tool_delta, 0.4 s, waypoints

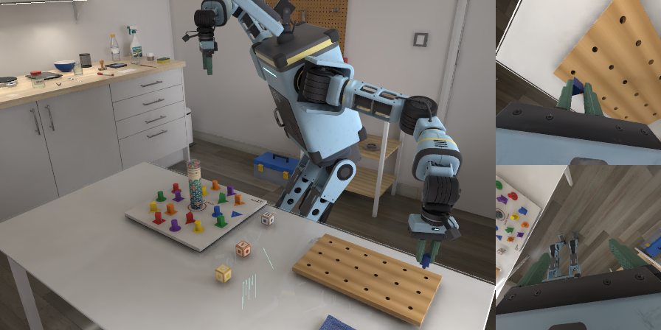R -180 352 1774, 0 100 0, -24 0 97, 110. L 471 694 897, -2 100 0, -99 -2 12, 20. Base. Camera 778, -1 42 91, 100 1 0

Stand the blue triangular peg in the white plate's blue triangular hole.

R500500500500500500500 L464575463499499500480 B500500500
